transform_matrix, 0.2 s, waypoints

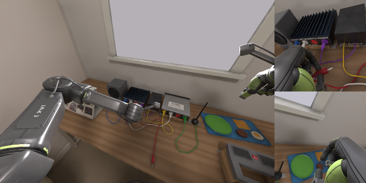R 462 -343 1033, 17 4 -99, 71 -70 9, 10, tips 17 29 107, 17 65 108, 6 43 74, -10 40 66, -22 39 59. L 458 68 793, 10 -18 -98, -91 -41 -2, 0, tips 18 -36 105, 19 -57 107, 6 -45 62, -10 -43 55, -22 -42 51. Base. Head 11 38. Camera 106 15 1268, 77 15 -61, 19 -98 0
right matrix: 0.683 0.711 0.167 0.462 0.717 -0.697 0.037 -0.343 0.143 0.094 -0.985 1.033; gripper: 0.010; thumb: 0.017 0.029 0.107; index: 0.017 0.065 0.108; middle: 0.006 0.043 0.074; ring: -0.010 0.040 0.066; little: -0.022 0.039 0.059
left matrix: 0.396 -0.912 0.105 0.458 -0.894 -0.409 -0.183 0.068 0.210 -0.021 -0.977 0.793; gripper: 0.000; thumb: 0.018 -0.036 0.105; index: 0.019 -0.057 0.107; middle: 0.006 -0.045 0.062; ring: -0.010 -0.043 0.055; little: -0.022 -0.042 0.051
base: 0.000 0.000 0.000
head: 0.196 0.661

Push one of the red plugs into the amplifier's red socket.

right matrix: 0.683 0.711 0.167 0.462 0.716 -0.697 0.038 -0.343 0.144 0.094 -0.985 1.033; index: 0.017 0.064 0.108; middle: 0.006 0.043 0.073; little: -0.021 0.039 0.059
left matrix: 0.538 -0.832 0.138 0.469 -0.814 -0.555 -0.170 0.078 0.218 -0.021 -0.976 0.798; thumb: 0.021 -0.056 0.093; index: 0.023 -0.037 0.094; middle: 0.006 -0.045 0.063; ring: -0.010 -0.044 0.055; little: -0.021 -0.041 0.051
